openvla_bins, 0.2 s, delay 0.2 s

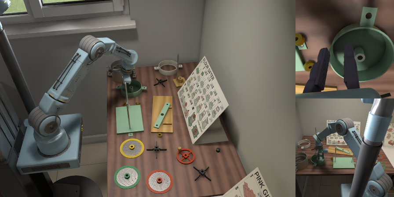R -148 -91 1712, -21 76 61, -20 -65 74, 24. Camera 1153, -4 -75 -67

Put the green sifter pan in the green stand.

136 137 128 129 139 138 86
